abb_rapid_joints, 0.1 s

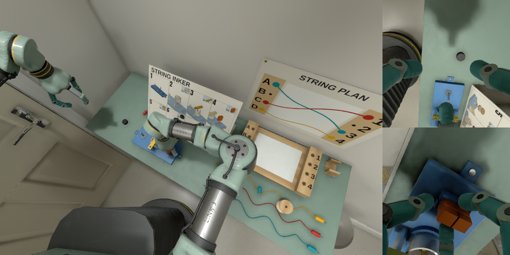R joints 90 31 -103 103 -120 93 69, 483 -130 48, -1 0 -100, -91 41 0, 32, tips 0 -24 146, 21 12 147, -21 13 147. L joints 109 29 -98 66 -116 120 8, 601 228 258, 0 0 -100, 98 21 0, 60, tips 0 38 146, 33 -19 146, -33 -19 147. Torso joints 326. Base. Camera 250 -300 793, 41 10 -91, 7 -99 -8
T_ROB_R: MoveAbsJ [90.5,30.9,-102.7,103.0,-120.3,93.3,69.0], vmax, fine, tool0;
T_ROB_R: g_MoveTo 32.4;
T_ROB_R: Set_thumb [0.0,-23.9,146.3];
T_ROB_R: Set_index [20.6,12.3,146.6];
T_ROB_R: Set_middle [-21.3,12.5,146.6];
T_ROB_L: MoveAbsJ [108.8,29.1,-98.4,66.0,-116.4,120.1,8.0], vmax, fine, tool0;
T_ROB_L: g_MoveTo 60.1;
T_ROB_L: Set_thumb [0.0,37.9,146.3];
T_ROB_L: Set_index [32.9,-19.0,146.4];
T_ROB_L: Set_middle [-33.0,-19.2,146.6];
Set_torso [326.4];
Set_base [0.0,0.0,0.0];

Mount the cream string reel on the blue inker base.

T_ROB_R: MoveAbsJ [92.3,32.0,-102.2,104.7,-119.3,94.7,68.6], vmax, fine, tool0;
T_ROB_R: Set_thumb [0.0,-23.8,146.6];
T_ROB_R: Set_index [21.2,12.1,146.5];
T_ROB_R: Set_middle [-21.1,12.5,146.6];
T_ROB_L: MoveAbsJ [108.8,29.1,-98.4,66.0,-116.4,120.1,8.1], vmax, fine, tool0;
T_ROB_L: g_MoveTo 59.9;
T_ROB_L: Set_index [33.1,-19.6,146.3];
T_ROB_L: Set_middle [-32.2,-18.6,146.5];
Set_base [-0.1,0.2,0.0];
